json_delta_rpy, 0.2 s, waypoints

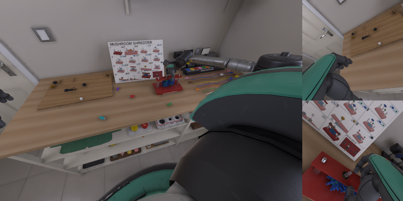R 490 -535 94, -1 2 -100, 94 -35 -1, 19, tips 17 23 107, 17 69 108, 6 45 63, -10 43 56, -22 42 51. L 486 189 279, 0 0 -100, -100 0 0, 96, tips 15 12 123, 21 -106 124, 4 -106 125, -13 -107 122, -28 -104 102. Base. Head -37 46. Camera 79 -49 527, 53 -42 -74, -60 -80 2

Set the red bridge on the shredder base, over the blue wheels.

{"right": {"position": {"x": -0.6, "y": 0.3, "z": -0.4}, "thumb": {"thumb_x": 0.5, "thumb_y": -0.5, "thumb_z": 0.0}, "index": {"index_x": -0.1, "index_y": 0.0, "index_z": 0.0}, "middle": {"middle_x": 0.0, "middle_y": 0.1, "middle_z": 0.0}, "ring": {"ring_x": -0.2, "ring_y": -0.2, "ring_z": -0.1}, "little": {"little_x": 0.4, "little_y": 0.0, "little_z": -0.1}}, "left": {"position": {"x": 0.1, "y": 0.1, "z": 0.0}}, "base": {"forward": 0.0, "left": -0.1, "turn_left": 0.0}, "head": {"pan": -0.1, "tilt": -0.1}}
